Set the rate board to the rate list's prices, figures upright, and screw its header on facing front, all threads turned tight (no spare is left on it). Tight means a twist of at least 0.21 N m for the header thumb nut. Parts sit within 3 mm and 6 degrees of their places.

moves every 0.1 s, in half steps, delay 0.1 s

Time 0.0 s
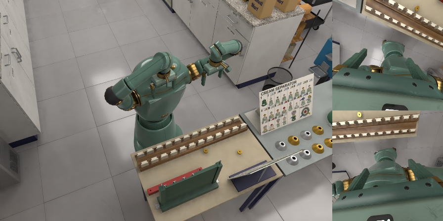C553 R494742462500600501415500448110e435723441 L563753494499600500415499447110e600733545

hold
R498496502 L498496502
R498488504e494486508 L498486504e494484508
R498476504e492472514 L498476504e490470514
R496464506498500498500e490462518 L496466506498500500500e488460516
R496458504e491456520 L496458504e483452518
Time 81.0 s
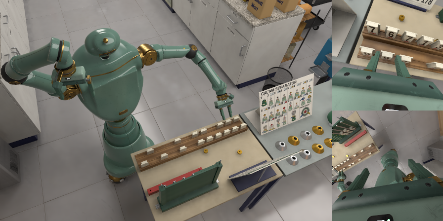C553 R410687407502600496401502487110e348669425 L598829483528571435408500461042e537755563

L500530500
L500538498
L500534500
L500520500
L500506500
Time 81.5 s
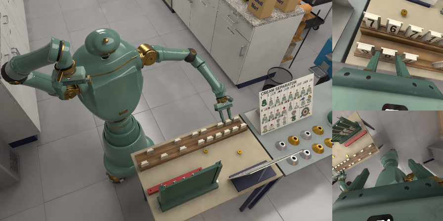C553 R410687407502600496401502487110e348669425 L598836483528571435408500461042e536762560

hold
hold
hold
L500500500500500500477
hold
hold
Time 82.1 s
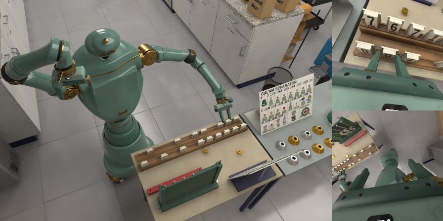C553 R410687407502600496401502487110e348669425 L598837483528571435408500461031e535763560

hold
L498498502
hold
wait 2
L500480500
L496458494
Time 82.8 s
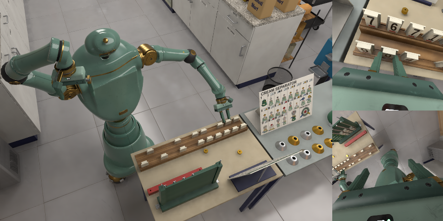C553 R410687407502600496401502487110e348669425 L598837483528571435408500461030e535763560

L475440473
L454432445
L438436426
L426446414
L423450408500500502500
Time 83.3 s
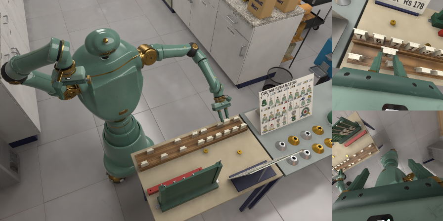C553 R410687407502600496401502487110e348669425 L590822472528571436408501461030e539751562

L427450408
L427450410
L425450410
L425452408
L425452408
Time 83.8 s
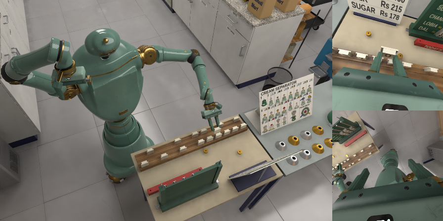C553 R410687407502600496401501487110e349669425 L572810449528571436408500460030e540759552

L425450408
L427452410
L427452410
L425450410
L425450410
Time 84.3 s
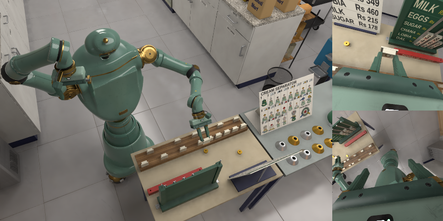C553 R410687407502600496401501487110e348669425 L553797423528571436409500460030e539770527

L425452410
L425450410
L427450410498500498500
L427450410
L425452410e451464399
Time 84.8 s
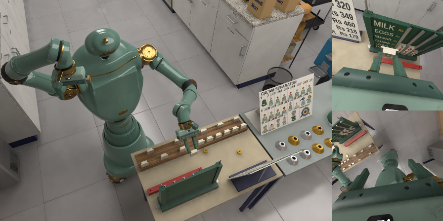C553 R410687407502600496401501487110e348669425 L531783395528571435409500459030e531769496

L428458414
L430466416
L436478422
L440490426
L444496432
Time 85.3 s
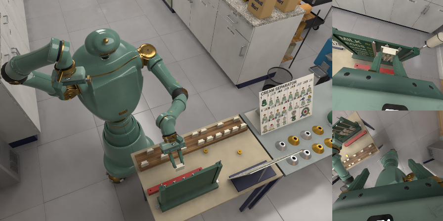C553 R410687407502600496401501487110e349669425 L513773373528571436409500459030e515759471

L450502441
L469510463
L490516486
L500514498
hold
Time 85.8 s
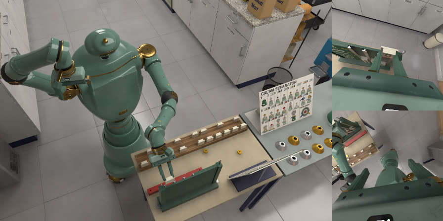C553 R410687407502600496401502487110e349669425 L501775358528571435409500460030e502754461

hold
hold
hold
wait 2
L500500502
L500504502
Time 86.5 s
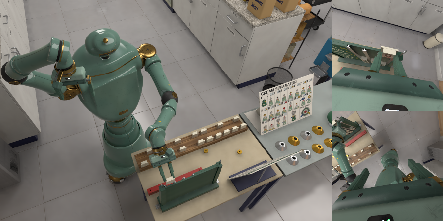C553 R410687407502600496401502487110e349669425 L501776358528571435408499460030e502754461

L500512500
L498522500
L498532502
L500548502
L500570504e500524510
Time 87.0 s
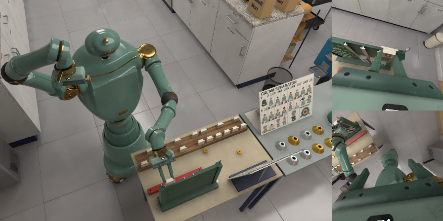C553 R410687407502600496401502487110e348669425 L501780358528570435409500460030e502757462

L498586504e496528510
L498596504
L498596504
L500588504
L498572502
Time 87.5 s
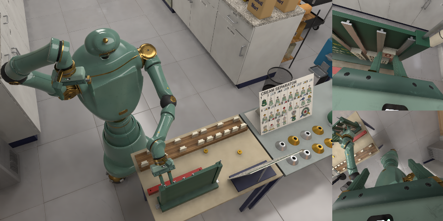C553 R410687407502600496401502487110e348669425 L501803358528571435408500460030e500765464

L498544504
L500524504
hold
L498500504502500500512
hold
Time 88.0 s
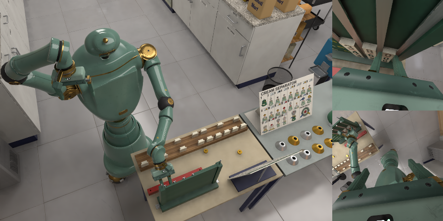C553 R410687407502600496401502487110e348668425 L501815358528570435408500460030e497768465

hold
L498498500
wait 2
L493498520
L485496546
L484500582e560548562
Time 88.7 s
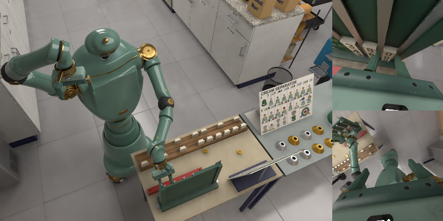C553 R410687407502600496401502487110e348668425 L500815360528571436408500460042e498770466

L487504612
L490510628
L492510632
L492512630e543540599
L492512630e537532597
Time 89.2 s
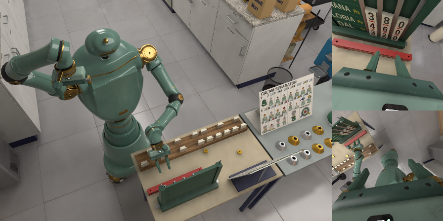C553 R410687407502600496401502487110e349669425 L496815389528570435408500460042e513785489

L493518616e527526591
L495526598e518520580
L498530560
L499528522
L500518504
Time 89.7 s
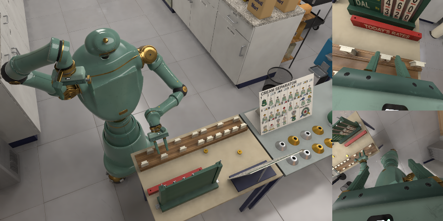C553 R410687407502600496401502487110e348669425 L494820417529570435408500460042e520791511

hold
hold
hold
L500500500
L500504500
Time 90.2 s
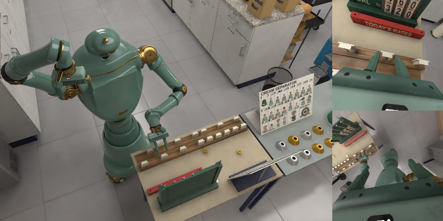C553 R410687407502600496401502487110e348669425 L494823418529570435409500460042e519791512

L500516500
L500530500
L500536500
L500536502
L498520502
